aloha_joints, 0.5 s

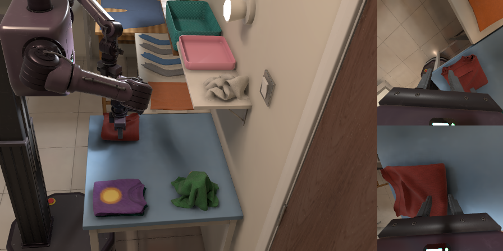R joints 69 -3 -118 87 -52 -20 -2, 295 108 46, 0 16 -99, -1 -99 -16, 41. L joints 73 90 -111 131 -60 -24 -6, 252 329 142, 0 0 -100, 76 -65 0, 41. Torso joints 831. Base. Camera 301 -1248 1203, 17 76 -63, 99 -14 9
[1.281, 1.575, -1.935, 2.293, -1.043, -0.414, -0.103, 0.37, 1.206, -0.058, -2.065, 1.521, -0.913, -0.345, -0.037, 0.37, 0.831, 0.000, 0.000, 0.000]

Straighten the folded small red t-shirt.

[1.281, 1.575, -1.935, 2.293, -1.043, -0.414, -0.104, 0.37, 1.175, -0.070, -2.088, 1.471, -0.878, -0.345, -0.070, 0.37, 0.831, 0.000, 0.000, 0.000]
